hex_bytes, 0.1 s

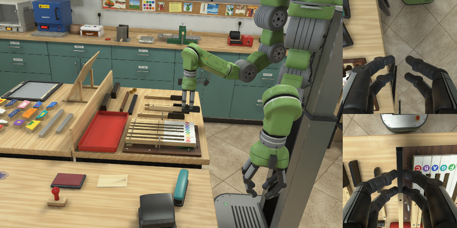R 108 560 1227, 0 100 0, -3 0 -100, 4, tips 18 -10 146, 18 11 146, -18 10 146, -18 -10 146. L 269 505 585, 0 100 0, 99 0 -12, 18, tips 19 17 147, 18 -17 146, -18 -17 146, -18 17 146. Base. Camera 677, 2 45 89, 100 -6 0

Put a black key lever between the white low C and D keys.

7929277BA800800800FFF800800800800800800800800800800800800800800800800800800DA9800800800800800800800800800800800800800800800
